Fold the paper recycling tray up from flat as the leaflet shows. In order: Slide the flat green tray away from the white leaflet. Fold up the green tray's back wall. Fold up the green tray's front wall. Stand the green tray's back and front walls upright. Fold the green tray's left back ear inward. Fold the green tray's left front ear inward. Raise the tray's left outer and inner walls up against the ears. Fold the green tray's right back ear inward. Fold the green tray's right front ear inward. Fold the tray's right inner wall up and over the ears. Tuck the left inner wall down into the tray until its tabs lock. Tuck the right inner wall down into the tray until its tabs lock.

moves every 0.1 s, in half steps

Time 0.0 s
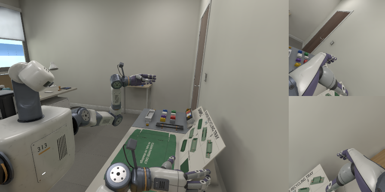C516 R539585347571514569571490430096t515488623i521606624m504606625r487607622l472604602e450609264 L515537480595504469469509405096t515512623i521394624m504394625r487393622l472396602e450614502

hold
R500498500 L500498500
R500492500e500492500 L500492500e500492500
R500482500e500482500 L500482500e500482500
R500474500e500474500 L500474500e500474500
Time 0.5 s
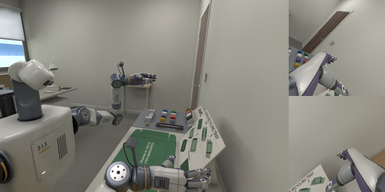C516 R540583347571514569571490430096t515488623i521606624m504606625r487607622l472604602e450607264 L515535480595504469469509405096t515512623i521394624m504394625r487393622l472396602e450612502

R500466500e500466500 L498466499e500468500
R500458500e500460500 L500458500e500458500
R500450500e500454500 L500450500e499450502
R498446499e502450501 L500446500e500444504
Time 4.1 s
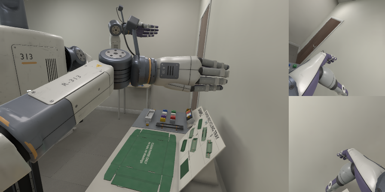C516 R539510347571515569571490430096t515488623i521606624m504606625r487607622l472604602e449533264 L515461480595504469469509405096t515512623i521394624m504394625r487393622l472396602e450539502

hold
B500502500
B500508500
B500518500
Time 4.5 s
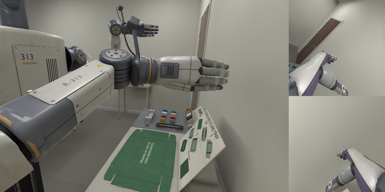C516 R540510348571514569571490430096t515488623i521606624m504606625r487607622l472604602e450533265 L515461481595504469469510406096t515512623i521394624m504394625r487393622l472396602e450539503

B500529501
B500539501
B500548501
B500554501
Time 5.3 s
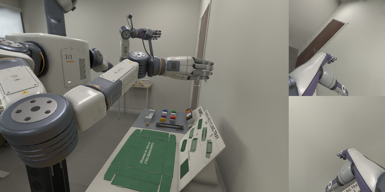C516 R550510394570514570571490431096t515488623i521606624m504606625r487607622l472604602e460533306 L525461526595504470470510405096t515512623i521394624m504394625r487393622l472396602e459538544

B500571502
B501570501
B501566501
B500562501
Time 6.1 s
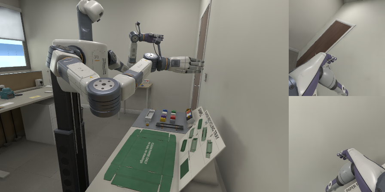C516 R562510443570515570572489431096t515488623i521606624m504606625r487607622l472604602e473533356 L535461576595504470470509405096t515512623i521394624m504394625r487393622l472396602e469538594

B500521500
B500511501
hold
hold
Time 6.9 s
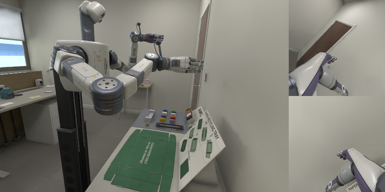C516 R563510446569515571572490431096t515488623i521606624m504606625r487607622l472604602e474533362 L536461579596504471470509405096t515512623i521394624m504394625r487393622l472396602e470538599

hold
hold
hold
hold
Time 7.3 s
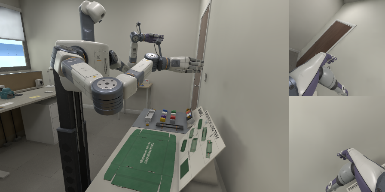C516 R563510446569514571572490431096t515488623i521606624m504606625r487607622l472604602e474533362 L536461579596504471470509405096t515512623i521394624m504394625r487393622l472396602e470538600

L502502501
L509510499498502504500
L524534495495506511500
L547566487491510522500
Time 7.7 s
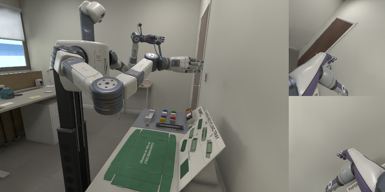C516 R563510447569514571572490431096t515488623i521606624m504606625r487607622l472604602e474533362 L538464579595507469468507405096t515512623i521394624m504394625r487393622l472396602e470539599

L570606478488514534500
L586646467484518543500
L589686455480520552500e490556474
L582720442478524560500
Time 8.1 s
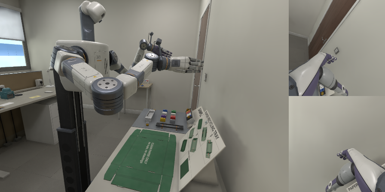C516 R563510446569515570572490431096t515488623i521606624m504606625r487607622l472604602e474533362 L553493572585529456458486410096t515512623i521394624m504394625r487393622l472396602e470549595

L567754424480528567500
L547774407485532570500e482580445
L525778391498540565500e482584431
L508760379515552552500e486582420
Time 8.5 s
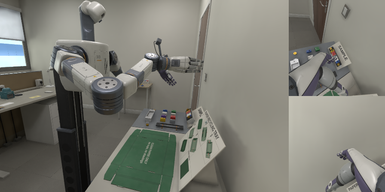C516 R563510447569515570572490431096t515488623i521606624m504606625r487607622l472604602e474533362 L563556549545560434451455425096t515512623i521394624m504394625r487393622l472396602e466565583

L499718380530560532500e494572419
L493674384538564518500e502560420
L489642389540566508500e505548422
L487624388540570502500e505542422
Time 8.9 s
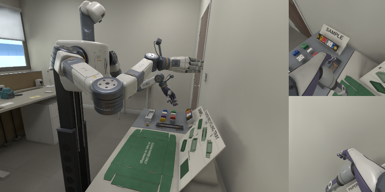C516 R563510446569514570572490431096t515488623i521606624m504606625r487607622l472604602e474533362 L560593525506580441425464444096t515512623i521394624m504394625r487393622l472396602e465578567

L482614385539572500500e504536421
L476602383540572498500e504532421
L472588383538572497500e502526425
L468576388535570495500e501522426
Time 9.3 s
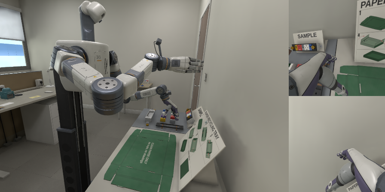C516 R563510446569514570572490431096t515488623i521606624m504606625r487607622l472604602e474533362 L554614502483593469405476481096t515512623i521394624m504394625r487393622l472396602e466585550

L471560396531566494500e499516432
L470548407527562492500e497512440
L475536417523554492500e499510447
L478528430520546493500e497508455
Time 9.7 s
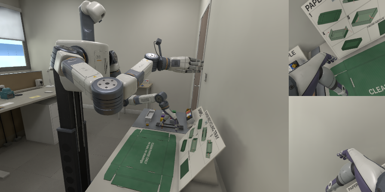C516 R563510446569514571572490431096t515488623i521606624m504606625r487607622l472604602e474533362 L548624484480598495404481518096t515512623i521394624m504394625r487393622l472396602e466588537

L482520445516536494500e498504464
L487512460511526494500e497502477
L491508476506516496500e497502486
hold
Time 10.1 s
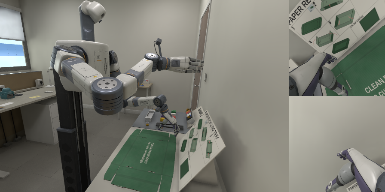C516 R563510446569514571572490431096t515488623i521606624m504606625r487607622l472604602e474533362 L545626477484598506407483533096t515512623i521394624m504394625r487393622l472396602e466588532

hold
L502500501500500500500
hold
L500500500
R501502498
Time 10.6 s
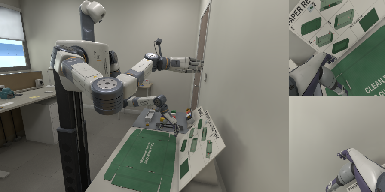C516 R563510446569514571572490431096t515488623i521606624m504606625r487607622l472604602e474533362 L545626477484598506407483534096t515512623i521394624m504394625r487393622l472396602e466588532

R503506499496502500500e499508502
R506516496490502502500e499516506
R509526493487504505500e498526510
R513538490482504507500e496534514
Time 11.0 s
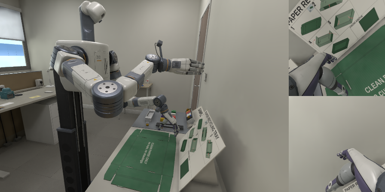C516 R564514445570521568571486431096t515488623i521606624m504606625r487607622l472604602e474536363 L545626477484598506407483534096t515512623i521394624m504394625r487393622l472396602e466589532

R514548487476506509500e494544519
R514560482472506510500e491550522
R514572478468506514500e485558524
R513586475464504517500e481564529
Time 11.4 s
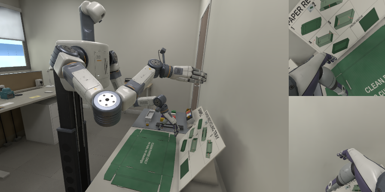C516 R567526442570538560570479432096t515488623i521606624m504606625r487607622l472604602e472546367 L545626477484598506407483533096t515512623i521394624m504394625r487393622l472396602e466589532

R511598470462504523500e477568534
R504612465458502526500e469572537
R496622463457498529500e464572539
R489630460457496534500e458572541
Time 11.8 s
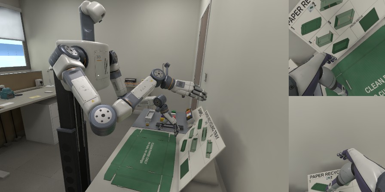C516 R567549434561565545574473438096t515488623i521606624m504606625r487607622l472604602e466561374 L545626477484598506407483533096t515512623i521394624m504394625r487393622l472396602e466588532

R478638460458492536500e455570544
R467642460459488539500e449566543
R456646460463484541500e444562544
R445642461467482542500e442556543
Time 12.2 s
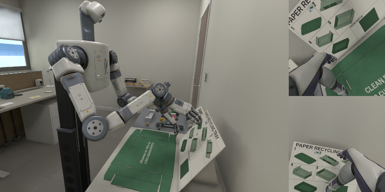C516 R559583424533591525587481454096t515488623i521606624m504606625r487607622l472604602e456574383 L545626477484598506407483533096t515512623i521394624m504394625r487393622l472396602e466588532

R437638464469480541500e442550543
R432628471474478539500e445544542
R428620475477476538500e447538538
R429606478482476536500e451530533
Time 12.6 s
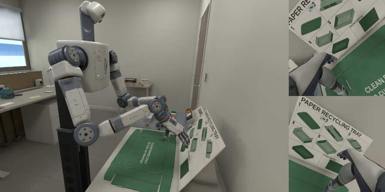C516 R543610417503599511595500470096t515488623i521606624m504606625r487607622l472604602e444584391 L545626477484598506407483533096t515512623i521394624m504394625r487393622l472396602e466589532

R434590482487480531500e454524530
R441574485490482524500e461518525
R449560491492484518500e468514519
R464540493496490514500e479510513
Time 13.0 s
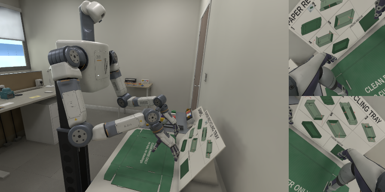C516 R531624414486599504597515482096t515488623i521606624m504606625r487607622l472604602e435588397 L545626477484598506407483533096t515512623i521394624m504394625r487393622l472396602e466588532

R478524495498494510500e490506509
hold
hold
hold
R515532496e511490479 L514532493e523490517
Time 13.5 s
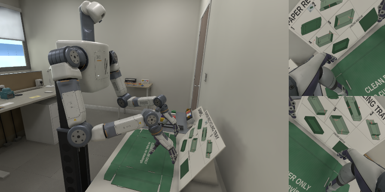C516 R529626414483598503597518483096t515488623i521606624m504606625r487607622l472604602e434589398 L545626477484598506407483533096t515512623i521394624m504394625r487393622l472396602e466589532

R527564488e520488478 L528564486e544480525
R528578486e517492492 L528580490e540482519
R520572493 L520574493e522490505
R505550498 L505552498e505498498
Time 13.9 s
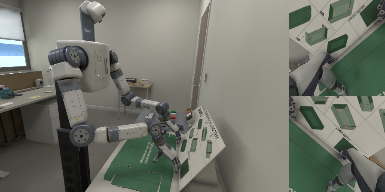C516 R534640412482598503597518483096t515488623i521606624m504606625r487607622l472604602e437587396 L550640475483598506408482533096t515512623i521394624m504394625r487393622l472396602e473585535

R496532500 L496530500
R490514502 L490514502
R488510502 L488510503
R481508505 L481510505
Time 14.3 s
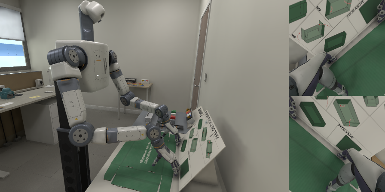C516 R533643412484599503597516483096t515488623i521606624m504609624r487607622l472604602e436587396 L549643475485599505407484534096t515512623i521394624m503391624r487393622l472396602e472586535

R471508507m501496501 L470508509m501504501
R458508510 L458508512
R451508512m500494502 L450508515m501507502
R444508513500498504500m500493502 L441508516502498505500m500507502
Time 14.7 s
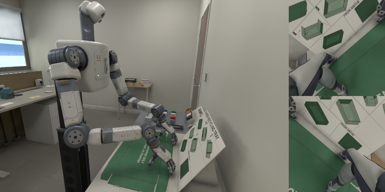C516 R526643414485599503597515483096t515488623i521606624m504609624r487607622l472604602e430589396 L543643477486599505407485534096t515512623i521394624m504390624r487393622l472396602e466588539

R437508514 L434508517m500507502
R427508517m500493502 L424508520502498505500m500507502
R421508521502498505500 L419510522
R424510520 L421510522502498505500m500507502
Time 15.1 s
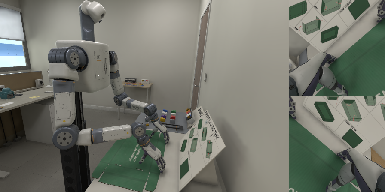C516 R513643417485599502598515484096t515488623i521606624m504607625r487607622l472604602e417590395 L529643480486599505407485532096t515512623i521394624m504392625r487393622l472396602e455589545

R429510518 L426510520
R439512515m500494501 L437512519i500501500
R449512513499498506500 L448512515
R459512509 L458514512501498507500
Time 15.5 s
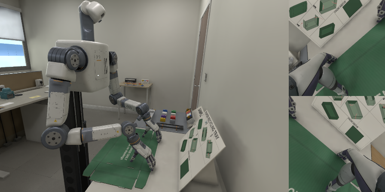C516 R502643420486599502598514485096t515488623i521606624m504607625r487607622l472604602e407590395 L517643484487599505406486532096t515512623i521395624m504393625r487393622l472396602e445589550

R469512506m501493502 L467514510m500507502
R479512504 L477514508
hold
Rm501492502 Lm501510502
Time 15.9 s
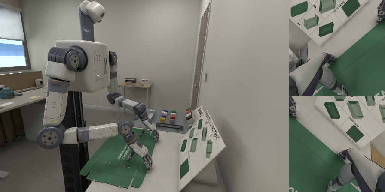C516 R499644421486599502598514486096t515488623i521606624m504608625r487607622l472604602e403589395 L514643484487599504406486531096t515512623i521394624m504391625r487393622l472396602e441589552

hold
R495512502m500495501r500497500l500498501 L490508502i500501500
R507506509503498512500t500507502i500496501m500496501 L473486493502504505500m500510502e497498507
R521500518504498517500t500516504i500491503m500494501r500495500l500497502 L454462480499510502500
R529496530503496519500t501532504i500482504m501488501 L433454469497512497500m500501500
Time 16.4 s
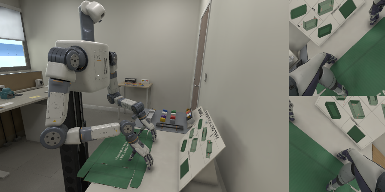C516 R501643423482598502597518486093t515494625i521602625m502603625r488603622l472602603e407590396 L508640483486599505407486534096t515512623i521395624m504401627r487393622l472396602e440589553

R530496537501494518500t501532502i499482503m502489501r500495500l500496502 L415466465498512495500m500494499
R529494543502494516500t501527499i499485501m501491500r500497500e564504519 L402482464498510495500m500493499
R527492544503496514500t500511498i500493499r500495500l500496502e564500508 L402492464498512495500m500495499
R526490542503496514500t499487497i501500497m500489499r500485500l500490504e565494500 L405502468496512494500
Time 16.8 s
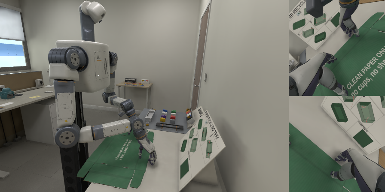C516 R505642430473596502596527490045t516527627i520583628m504592626r488599622l472598605e420591400 L493635476491599504409490541096t515512623i521395624m504395626r487393622l472396602e428588554

R526492540502496512500t499482498i501501497m500492500l500490503e565490495 L410508470496512494500
R525492539502496512500t499476498i501511498m500504500r500499500l501499500e563488495 L418516473496512494500
R521494537502496512500t500490499i500505499m500503500r500501500l501500500e560488497 L425522477496512494500
R523496534502496512500t500494500i500505500m500504500r500504500e554490510 L440536483496510494500
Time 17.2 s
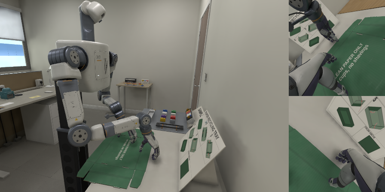C516 R511640439463593503593537493069t515505624i521589625m504589625r488589622l473592608e433589399 L473638470496600502413496550096t515512623i521395624m504394625r487393622l472396602e417585556

R523498532502496512500t500502500i500499500r500498500l500497501 L454544487498510495500
R521500533502496512500t500501500i500498500m500498500 L475540493497508497500
R517500531500496511500t500504500i500495500m500495500r500495500l500497501 L491528496497504497500
R511502520501498507500t500509500i500495500m500497500 L497514501497500488500
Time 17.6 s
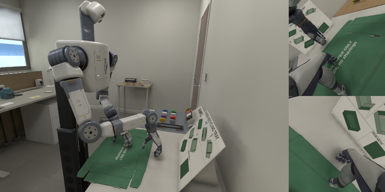C516 R514640445456590502590544496066t515506624i521588625m504588625r488588622l473589609e442587404 L467645468500600500416500554096t515512623i521395624m504394625r487393622l472396602e413584557

Rt500505500i500495500m500496500r500496500l500496500 L494508504496498479500
R501500498t500507500i500495500r500497500 L492502503495498476500m500499500
Rt501516498i500490499m500494499 L492502503495500476500
R495496502t500499500i500500501m500498500 L495504502497500481500m500499500e480490502
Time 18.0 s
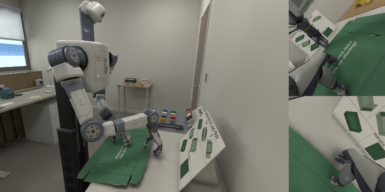C516 R515640446455589502589545496048t515517624i521579625m504582625r488583622l473585609e443587405 L466645468516599497417515553096t514512623i521395624m504394625r487393622l472396602e406581557

R488496503 L497504501497500488500
R476498505
R467500505 Lt502500500
R472498505i500500499
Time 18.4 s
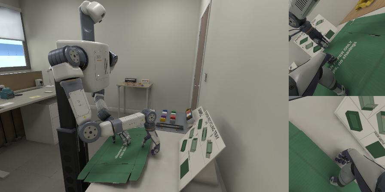C516 R511639447455589502589545496054t515513624i521582626m504582625r488582622l473585609e440588405 L466644468521598495418520553096t514512623i521395624m504393625r487393622l472396602e405580557

R483496504 L503506503502500501500
R493494501 L506508502505500513500
R495494502498500499500 L511512500509498525500
R495492502499500497500e498500490 L512514498509498534500t502500500
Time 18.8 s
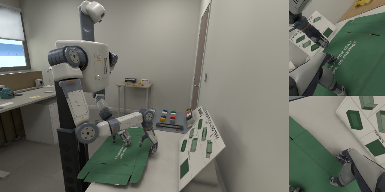C516 R508638448455589502589545496055t515512624i521583625m504582625r488582622l473585609e437589404 L466645468513599498416512554096t514512623i521395624m504393625r487393622l472396602e408581557

R495488502500500496500e498498480 L509518499509500534500
R488482502499500491500e493496471 L506522502510500528500t501500500
R481476505501500487500i500494500m500497499e481500472 L501524503t499500500m500499502
R468476508501500483500 L498522504506500511500m500499503
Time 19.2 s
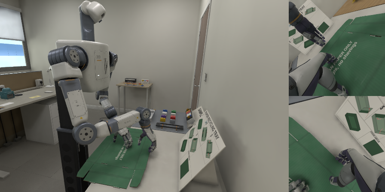C516 R506635449460592502592540496056t515512624i521583625m504583625r488582622l473585609e436588399 L467645467499600501416499554096t516512623i521395624m504395623r487393622l472396602e413584555

R460482507499500482500i500498500 Lt499500500m500498503
R457488508499500482500i500501500e438510493
R455496509499500482500e433508495
R456506507499500482500e432504490 Lm500498503
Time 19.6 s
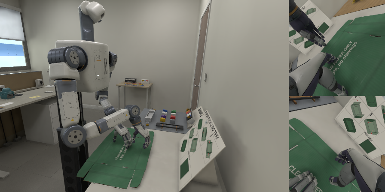C516 R498632450472596501596528496054t515512624i521581625m504582625r488582622l473585609e424590397 L467645467500600500416500554096t515512623i521395624m504395624r487393622l472396602e413584555

R456512507499500482500e438502487
R460516507501500483500 Lm501497503
R469518506500498485500
R481516503499498491500
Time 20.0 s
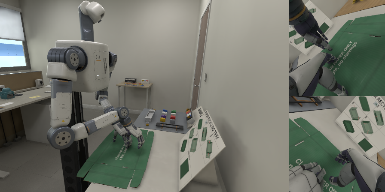C516 R489635452486599501599514496054t515512624i521582625m504581625r488582622l473585609e412590394 L467645467500600500416500554096t515512623i521395624m504394626r487393622l472396602e413584555

R491512501500500496500
R499506497 Lm501497501
R501504492 Lm501496501
R502500490
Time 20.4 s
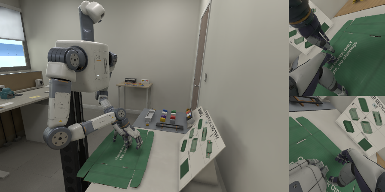C516 R487636452488599500599512496054t515512624i521582625m504581625r488582622l473585609e409590394 L467645467500600500416500554096t515512623i521395624m504395626r487393622l472396602e413584556

R501500487
R500502489
R500502489 Lm501496500
R502502490 Lm501495500
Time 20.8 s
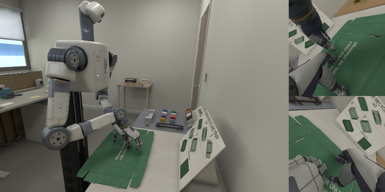C516 R486636450488599501599512496054t515512624i521582625m504581625r488582622l473585609e408589392 L467645467500600500416500554096t515512623i521395624m504394626r487393622l472396602e413584556

R503500488
R503502488
R500502489
R500502489
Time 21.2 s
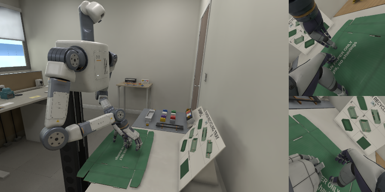C516 R486636448488599500599512496054t515512624i521582625m504581625r488582622l473585609e408589390 L467645467500600500416500554096t515512623i521395624m504394625r487393622l472396602e413584556

R500500489
R502502490
R502502490
R500502489
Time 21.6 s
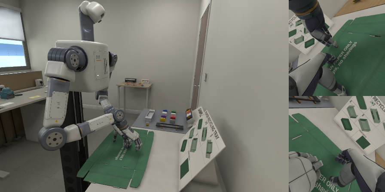C516 R486636446488599501599512496054t515512624i521582625m504581625r488582622l473585609e407588389 L467645467500600500416500554096t515512623i521395624m504394625r487393622l472396602e413584556

R500500489
R500502489
R503502488
R501502487
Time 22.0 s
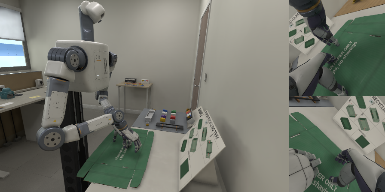C516 R485636444488599501599512496054t515512624i521582625m504581625r488582622l473585609e406587387 L467645467500600500416500554096t515512623i521395624m504394625r487393622l472396602e413584556

R502502490 Lm501495502
R501502494
hold
hold
